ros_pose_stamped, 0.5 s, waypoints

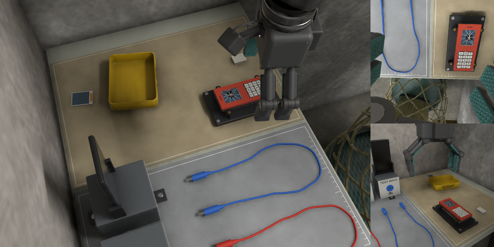R 625 83 181, 0 0 -100, 5 -100 0, 112. Base. Camera 747 419 656, 1 -49 -87, -100 0 -1
pose: {position: {x: 0.6247, y: 0.0832, z: 0.1810}, orientation: {x: -1.000, y: -0.027, z: 0.000, w: 0.002}}
gripper: {position: 0.1119}
base: {forward: 0.0000, left: 0.0000, turn_left: 0.000}

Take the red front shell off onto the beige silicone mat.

pose: {position: {x: 0.6083, y: -0.0112, z: 0.1017}, orientation: {x: -0.988, y: -0.157, z: -0.004, w: 0.006}}
base: {forward: 0.0003, left: 0.0000, turn_left: 0.000}
